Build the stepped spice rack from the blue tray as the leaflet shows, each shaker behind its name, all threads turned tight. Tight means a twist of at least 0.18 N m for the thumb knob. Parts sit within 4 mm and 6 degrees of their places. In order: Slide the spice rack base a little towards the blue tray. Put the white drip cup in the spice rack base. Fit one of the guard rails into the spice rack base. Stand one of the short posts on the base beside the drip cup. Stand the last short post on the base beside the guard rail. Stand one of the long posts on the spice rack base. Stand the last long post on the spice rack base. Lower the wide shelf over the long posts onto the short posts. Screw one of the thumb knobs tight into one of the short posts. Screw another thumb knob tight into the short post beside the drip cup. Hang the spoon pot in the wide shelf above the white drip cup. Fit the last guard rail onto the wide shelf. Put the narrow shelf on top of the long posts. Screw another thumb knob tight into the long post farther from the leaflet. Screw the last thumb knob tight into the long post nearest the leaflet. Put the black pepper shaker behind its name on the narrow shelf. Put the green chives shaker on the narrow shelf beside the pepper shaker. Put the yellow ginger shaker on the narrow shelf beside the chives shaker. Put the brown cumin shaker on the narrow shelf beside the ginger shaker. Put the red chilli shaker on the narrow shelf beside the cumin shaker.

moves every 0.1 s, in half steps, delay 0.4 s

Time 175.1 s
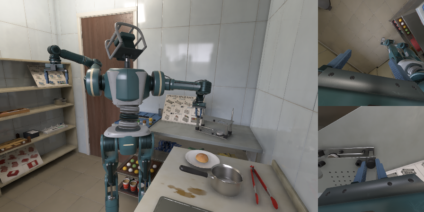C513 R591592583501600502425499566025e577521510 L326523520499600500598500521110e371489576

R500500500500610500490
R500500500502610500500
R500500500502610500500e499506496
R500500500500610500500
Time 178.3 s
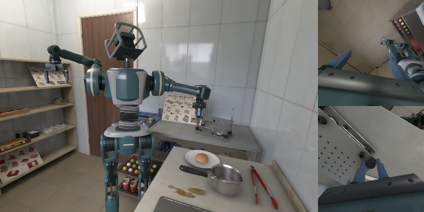C513 R591593583500600502411501454034e576530509 L326523520499600500598501521110e371489576

R500500500500390500500
R500500500500390500500e500500500
R500500500498390500500
R500500500498390500500
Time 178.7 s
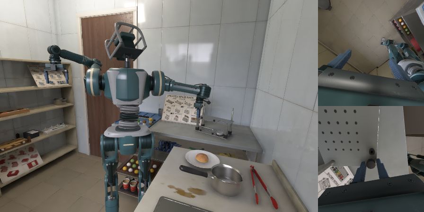C513 R591593583501600501473501404031e577527509 L326523520499600500598500521110e371489576

R500500500500390500500e500492498
R500500500500390500500
R500500498498390500500e500498500
R500500500498390500500
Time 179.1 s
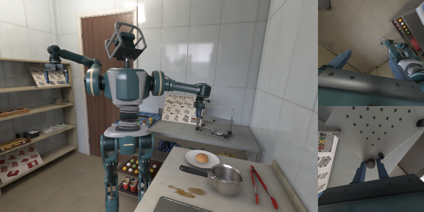C513 R591593583501600501552501415031e577526509 L326523520499600500598501521110e371489576

R500500500498390502500
R500500500498390500500e501496504
R500500500500390500500
R500500500500390500500e500498500
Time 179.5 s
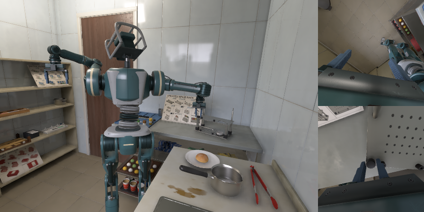C513 R591593583501600502598499480031e577525509 L326523520499600500598501521110e371489576

R500500500500390500500
R500500500500390500500e500498500
R500500500498390500500
R500500500498390500500
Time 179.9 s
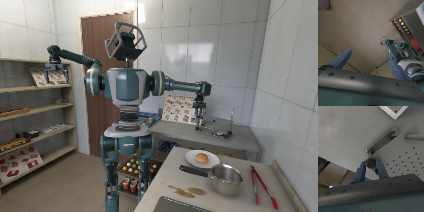C513 R591593583501600502581499558031e577524509 L326523520499600500598500521110e371489576

R500500500500390500500e500498500
R500500500500390500500
R500500498500390500500e500498500
R500500500498390500500
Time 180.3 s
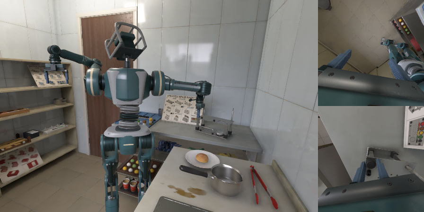C513 R591593583501600501513499599031e577522510 L326523520499600500598500521110e371489576

R500500500498390500500e500500500
R500500500500398500500
R500500500500436500500
R500500500500476500500
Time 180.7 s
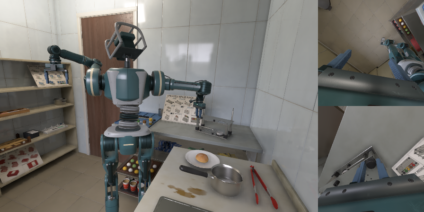C513 R591593583501600501437499577031e577521510 L326523520499600500598500521110e371489576

hold
hold
R500500500500544500487
R500500500500588500500e500504500
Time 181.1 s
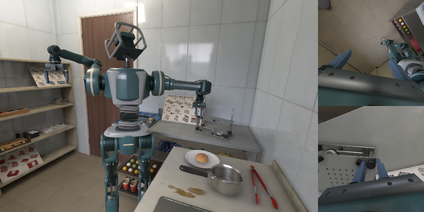C513 R591593583501600502407500538031e577521510 L326523520499600500598500521110e371489576

R500500500500604500500
R500500500500606500500e499508496
R500500500502606500500
R500500500502606500500
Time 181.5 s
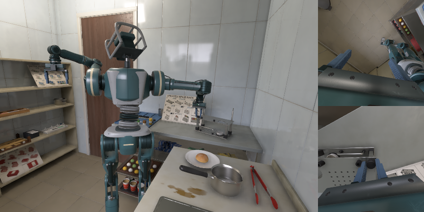C513 R591593583501600501430499572025e577521510 L326523520500600500598500521110e371489576

R500500500500606500490e500502500
R500500500500606500500
R500500500500606500500e499506496
R500500500500606498500
